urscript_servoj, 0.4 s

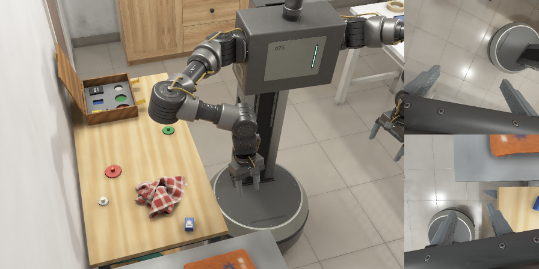R joints 100 43 -108 126 -70 -14 -26, 477 -255 943, 24 7 -97, 28 -96 0, 54. L joints 118 43 -122 127 -60 8 -83, 440 253 1000, 4 -14 -99, -96 -27 0, 110. Torso joints 750. Base. Camera 1328 -611 2111, -69 16 -71, 22 98 1
servoj([1.7404, 0.7556, -1.8857, 2.1916, -1.2249, -0.2387, -0.4508]) # right
rq_move(130) # right
servoj([2.0649, 0.7421, -2.1317, 2.2178, -1.0393, 0.1451, -1.4422]) # left
rq_move(0) # left
set_torso([0.750])
set_base([0.000, 0.000, 0.0000])

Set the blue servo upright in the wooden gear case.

servoj([1.7430, 0.7574, -1.8855, 2.2008, -1.2272, -0.2407, -0.4436]) # right
servoj([2.0685, 0.7443, -2.1306, 2.2269, -1.0403, 0.1431, -1.4359]) # left
set_base([0.112, 0.000, 0.0003])
